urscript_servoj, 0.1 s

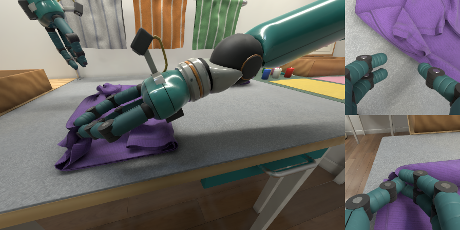R joints 91 65 -90 130 54 -2 101, 355 51 820, 0 94 -35, 100 0 -1, 0, tips 0 -5 145, 12 3 146, -12 4 147. L joints 108 54 -64 71 -77 89 -104, 615 131 890, -5 -29 -96, -82 -54 21, 40, tips 0 29 145, 12 -28 147, -12 -28 147. Torso joints 369. Base. Head -15 28. Camera 181 -24 919, 85 -23 -47, -26 -97 0
servoj([1.5836, 1.1373, -1.5701, 2.2626, 0.9506, -0.0300, 1.7555]) # right
rq_move(255) # right
set_thumb([0.000, -0.005, 0.145]) # right
set_index([0.012, 0.003, 0.146]) # right
set_middle([-0.012, 0.004, 0.147]) # right
servoj([1.8857, 0.9418, -1.1083, 1.2386, -1.3501, 1.5461, -1.8109]) # left
rq_move(175) # left
set_thumb([0.000, 0.029, 0.145]) # left
set_index([0.012, -0.028, 0.147]) # left
set_middle([-0.012, -0.028, 0.147]) # left
set_torso([0.369])
set_base([0.000, 0.000, 0.0000])
set_head([-0.2634, 0.4894])

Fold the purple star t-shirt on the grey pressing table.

servoj([1.5831, 1.1374, -1.5702, 2.2623, 0.9505, -0.0288, 1.7553]) # right
rq_move(254) # right
set_thumb([0.000, 0.022, 0.127]) # right
set_index([0.012, -0.018, 0.134]) # right
set_middle([-0.012, -0.019, 0.134]) # right
servoj([1.8334, 0.9837, -1.0782, 1.2676, -1.3105, 1.4899, -1.7014]) # left
rq_move(173) # left
set_thumb([0.000, 0.030, 0.146]) # left
set_base([0.000, 0.000, 0.0001])
